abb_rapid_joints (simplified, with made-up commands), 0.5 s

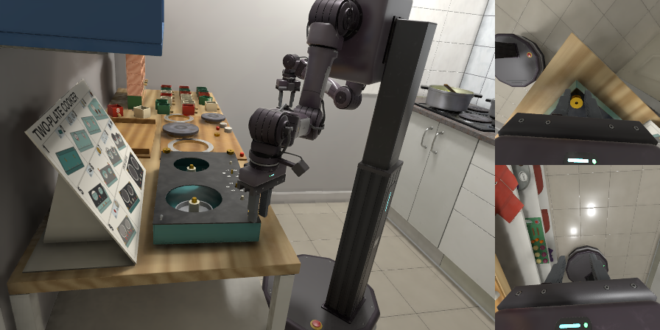R joints 8 -5 16 103 -22 -110 -137, 465 -280 100, 0 0 -100, -62 -78 0, 46. L joints -1 9 105 96 -5 -105 -105, -25 634 81, 0 0 -100, 9 100 0, 26. Torso joints 866. Base. Camera -390 1220 496, 53 -75 -40, -79 -60 10
T_ROB_R: MoveAbsJ [7.8,-5.4,16.4,102.5,-21.9,-109.9,-136.6], v10, fine, tool0;
T_ROB_R: g_MoveTo 45.8;
T_ROB_L: MoveAbsJ [-1.0,9.2,105.2,96.2,-5.2,-105.3,-104.8], v10, fine, tool0;
T_ROB_L: g_MoveTo 26.2;
Set_torso [865.9];
Set_base [0.0,0.0,0.0];

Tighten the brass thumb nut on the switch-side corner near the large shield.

T_ROB_L: MoveAbsJ [-0.3,8.5,101.4,97.0,-4.9,-105.6,-101.9], v60, fine, tool0;
Set_base [-0.2,0.3,0.0];
